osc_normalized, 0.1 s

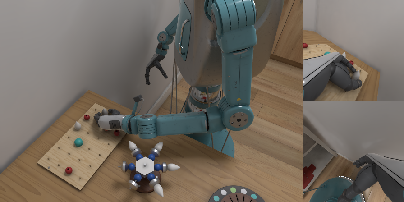R 195 -227 562, -16 77 -61, 78 -28 -56, 96, tips 15 -12 123, 21 106 124, 4 106 125. L 438 170 787, 24 -84 -49, -96 -28 1, 16, tips 15 -25 124, 15 -69 125, 7 -44 74. Base. Camera 333 858 1598, -7 -67 -74, -99 10 0

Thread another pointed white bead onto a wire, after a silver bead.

[0.000, 0.000, 0.000, 0.000, 0.000, 0.000, -1.00, 0.000, 0.000, 0.000, 0.000, 0.000, 0.000, 0.000, 0.000, 0.000, 0.000, 0.000, 0.000, 0.000, 0.000, 0.000, 0.67, 0.000, 0.000, 0.000, 0.000, 0.000, 0.000, 0.000, 0.000, 0.000, 0.000, 0.000, 0.000]
